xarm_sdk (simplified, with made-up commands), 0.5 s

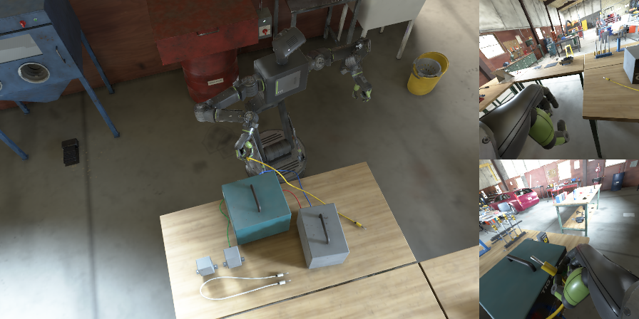R 452 -432 320, 74 1 -67, 1 -100 0, 0, tips 18 35 106, 19 53 108, 7 45 62, -11 43 55, -22 42 50. L 400 299 337, 34 -24 -91, -91 -32 -26, 15, tips 17 -26 107, 17 -68 108, 6 -43 75, -10 -40 67, -21 -39 59. Base. Camera 1391 -797 2040, -48 17 -86, 42 91 -6
right.set_servo_cartesian([452.1, -432.0, 320.0, -179.6, -47.6, 0.1])
right.set_gripper_position(0)
right.move_thumb(18.2, 35.3, 106.5)
right.move_index(18.9, 52.7, 108.3)
right.move_middle(6.5, 45.4, 62.1)
right.move_ring(-10.6, 43.3, 55.2)
right.move_little(-22.0, 42.5, 50.5)
left.set_servo_cartesian([399.9, 299.1, 337.2, -164.1, -19.5, -75.8])
left.set_gripper_position(133)
left.move_thumb(17.3, -25.8, 106.5)
left.move_index(17.2, -68.3, 107.9)
left.move_middle(6.3, -43.4, 74.7)
left.move_ring(-10.0, -39.8, 66.6)
left.move_little(-21.4, -39.4, 59.5)
base.move(0.0, 0.0, 0.0)

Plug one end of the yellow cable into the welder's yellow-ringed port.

right.set_servo_cartesian([396.7, -422.5, 243.9, -180.0, -40.2, -0.6])
right.set_gripper_position(3)
right.move_thumb(18.2, 45.3, 101.6)
right.move_index(20.9, 42.7, 102.3)
right.move_ring(-10.1, 42.9, 55.5)
right.move_little(-21.1, 41.6, 51.1)
left.set_servo_cartesian([400.2, 299.8, 337.0, -164.2, -19.5, -75.7])
left.move_thumb(17.3, -25.9, 106.5)
left.move_index(17.1, -68.2, 107.9)
left.move_middle(6.3, -43.3, 74.7)
left.move_ring(-10.0, -39.8, 66.5)
left.move_little(-21.1, -39.4, 59.2)
base.move(0.2, 0.1, 0.0)
